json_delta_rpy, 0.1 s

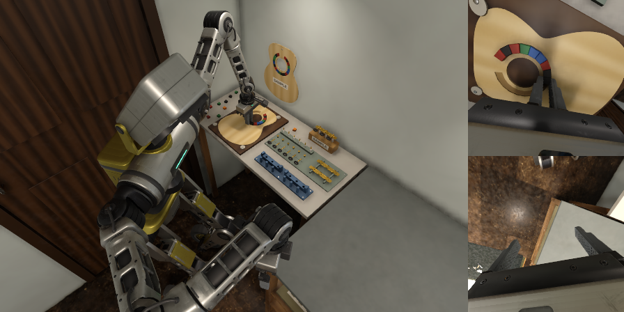R 428 -183 221, 0 0 -100, 0 100 0, 110. L 159 512 20, 1 2 -100, -39 -92 -2, 13. Base. Camera 476 -446 950, -26 60 -76, 95 31 -8

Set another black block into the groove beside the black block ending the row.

{"left": {"grip": 0.00}}
